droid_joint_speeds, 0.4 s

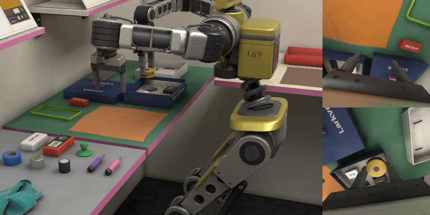R joints 97 37 -95 117 96 -87 89, 361 -105 85, -4 -1 -100, -16 -99 1, 52. L joints 101 35 -105 105 -80 72 -26, 424 93 68, 0 -14 -99, 100 -6 1, 88. Torso joints 327. Base. Camera -311 1713 639, 30 -89 -34, -95 -32 0

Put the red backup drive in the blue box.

[-0.15, -0.13, -0.13, 0.12, -0.30, 0.14, 0.29, 0.55, -0.13, -0.03, 0.05, -0.85, 0.25, 0.06, -0.89, 0.20, 0.001, 0.000, 0.000, 0.000]
